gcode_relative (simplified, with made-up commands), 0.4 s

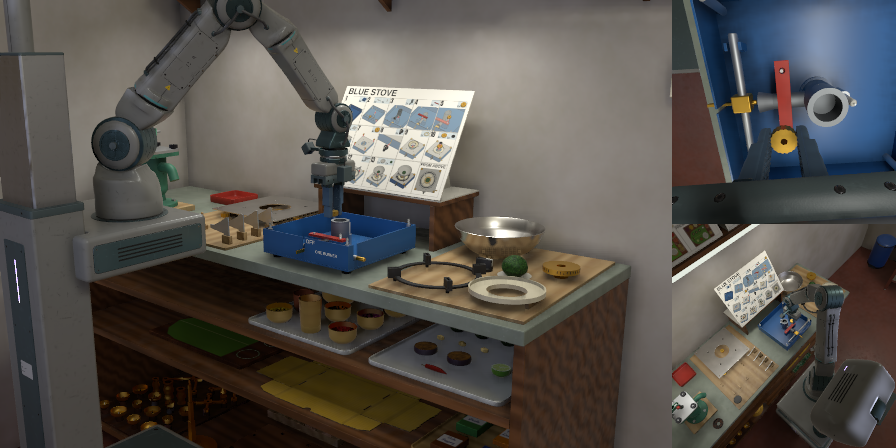R 456 -251 122, -1 1 -100, 100 3 -1, 24. Base. Camera -854 -1404 508, 73 64 -23, 66 -75 0

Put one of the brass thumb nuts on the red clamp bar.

G91 G1 X1.2 Y-8.3 Z-9.6 A0.0 B-0.3 C-0.6 S0.0
